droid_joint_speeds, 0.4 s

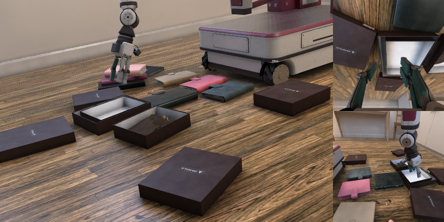R joints 24 88 18 86 10 -15 -46, 950 -57 138, 43 9 -90, -16 99 2, 60. Torso joints 5. Camera 1501 1329 522, -45 -82 -35, -85 52 -12

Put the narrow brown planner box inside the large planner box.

[0.08, -0.22, 0.03, 0.45, -0.04, -0.22, 0.03, 0.00, 0.000]
